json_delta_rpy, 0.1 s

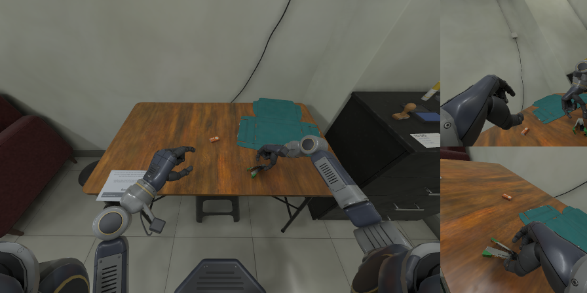R 540 -192 45, -16 31 -94, 89 45 0, 27, tips 15 18 124, 16 76 125, 6 44 74, -10 40 66, -22 39 60. L 409 90 247, 63 -56 -53, -55 16 -82, 27, tips 15 -17 124, 15 -76 126, 6 -43 74, -10 -40 66, -22 -39 59. Base. Head 0 48. Camera 111 -1 639, 67 0 -74, 0 -100 0

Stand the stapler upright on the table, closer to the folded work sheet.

{"right": {"position": {"x": 0.4, "y": -0.1, "z": -8.6}}}
